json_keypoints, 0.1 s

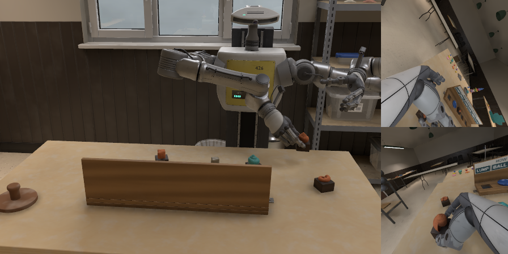R 574 194 81, 1 76 -64, 100 -4 -3, 25, tips 14 20 134, 17 75 135, 7 47 71, -11 44 63. L 536 290 258, 48 -88 -6, -79 -46 41, 104, tips 9 10 133, 25 -112 135, 6 -113 135, -11 -113 131. Base. Camera 1819 17 601, -92 -16 -36, -17 99 -1
{"right": {"points": [573.2, 102.8, 158.7, 552.0, 195.3, 81.9, 596.6, 193.6, 80.6], "thumb": [13.6, 20.0, 133.9], "index": [16.6, 74.8, 135.3], "middle": [6.9, 46.9, 71.4], "ring": [-10.8, 44.1, 63.3]}, "left": {"points": [478.6, 395.1, 265.5, 486.8, 261.6, 283.2, 584.6, 318.2, 232.8], "thumb": [8.8, 9.9, 133.1], "index": [24.9, -112.5, 134.8], "middle": [6.5, -112.5, 135.3], "ring": [-11.4, -113.3, 131.3]}, "base": [0.0, 0.0, 0.000]}

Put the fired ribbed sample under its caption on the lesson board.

{"right": {"points": [583.3, 63.2, 180.3, 580.2, 156.2, 103.1, 609.8, 150.9, 101.4], "thumb": [14.5, 35.5, 131.6], "index": [17.9, 58.9, 131.4], "middle": [6.9, 47.9, 68.4], "ring": [-10.8, 44.5, 61.3]}, "left": {"points": [478.8, 394.7, 265.5, 487.1, 261.1, 283.0, 584.9, 317.9, 232.7]}}
